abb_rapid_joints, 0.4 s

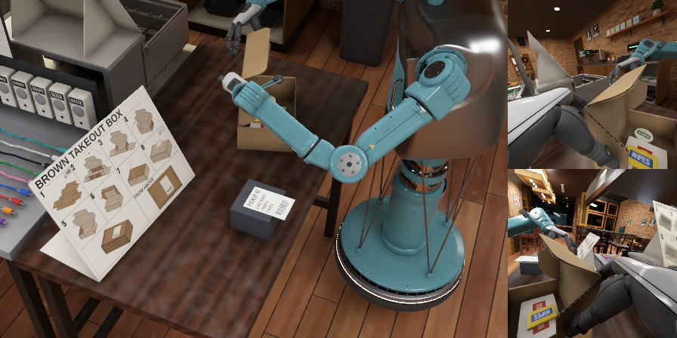R joints 74 42 -58 84 108 -52 -4, 580 -106 974, -20 58 -79, 78 59 23, 92, tips 18 -6 125, 21 102 126, 4 101 126. L joints 60 31 -32 86 87 -69 1, 578 105 976, -19 -57 -80, -79 57 -22, 92, tips 18 6 125, 21 -101 126, 4 -100 125. Torso joints 250. Base. Camera 467 1506 2078, 4 -71 -71, -100 -7 2
T_ROB_R: MoveAbsJ [73.8,41.8,-58.1,84.0,107.7,-52.4,-4.2], vmax, fine, tool0;
T_ROB_R: g_MoveTo 92.1;
T_ROB_R: Set_thumb [18.4,-5.7,125.1];
T_ROB_R: Set_index [21.0,101.6,125.6];
T_ROB_R: Set_middle [3.7,101.3,125.6];
T_ROB_L: MoveAbsJ [59.9,31.2,-31.5,85.8,87.3,-68.5,1.0], vmax, fine, tool0;
T_ROB_L: g_MoveTo 92.2;
T_ROB_L: Set_thumb [18.2,6.5,124.8];
T_ROB_L: Set_index [20.8,-100.9,125.6];
T_ROB_L: Set_middle [3.9,-100.5,125.3];
Set_torso [249.8];
Set_base [0.0,0.0,0.0];

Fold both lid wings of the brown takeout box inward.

T_ROB_R: MoveAbsJ [75.0,40.7,-60.9,85.5,106.2,-49.4,-1.2], vmax, fine, tool0;
T_ROB_R: g_MoveTo 84.0;
T_ROB_R: Set_thumb [15.3,-0.7,126.0];
T_ROB_R: Set_index [21.0,98.9,126.8];
T_ROB_R: Set_middle [3.7,98.5,125.6];
T_ROB_L: MoveAbsJ [59.8,29.5,-32.9,87.0,85.0,-66.9,3.5], vmax, fine, tool0;
T_ROB_L: g_MoveTo 81.8;
T_ROB_L: Set_thumb [15.6,-0.6,125.8];
T_ROB_L: Set_index [20.7,-97.1,126.7];
T_ROB_L: Set_middle [3.9,-97.4,125.3];
Set_base [-0.1,0.0,0.0];
